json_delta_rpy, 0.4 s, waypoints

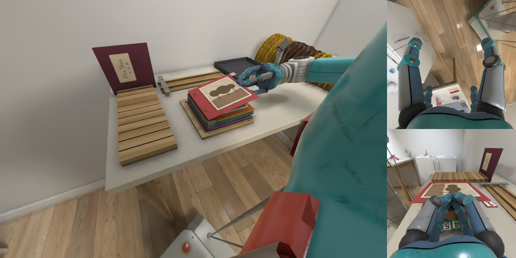R 291 -419 59, 43 90 -7, 62 -36 -70, 1, tips 0 -6 124, 8 0 124, 0 8 123, -8 0 123. L 343 467 347, 0 1 -100, 0 -100 -1, 126, tips 0 73 123, 73 0 123, 0 -73 123, -73 0 123. Base. Head -45 46. Camera 133 -57 247, 49 -49 -72, -71 -71 0

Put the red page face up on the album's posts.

{"right": {"position": {"x": 1.3, "y": -1.5, "z": -1.1}, "grip": 0.00, "thumb": {"thumb_x": 0.0, "thumb_y": 32.6, "thumb_z": -29.7}, "index": {"index_x": -39.8, "index_y": 0.0, "index_z": -43.7}, "middle": {"middle_x": 0.0, "middle_y": -40.4, "middle_z": -41.6}, "ring": {"ring_x": 39.0, "ring_y": 0.0, "ring_z": -40.8}}, "left": {"position": {"x": 0.9, "y": 0.1, "z": -0.8}, "rotation": {"roll": -0.4, "pitch": -0.1, "yaw": -0.1}}, "base": {"forward": 0.3, "left": -0.1, "turn_left": 0.0}, "head": {"pan": 0.1, "tilt": 0.0}}
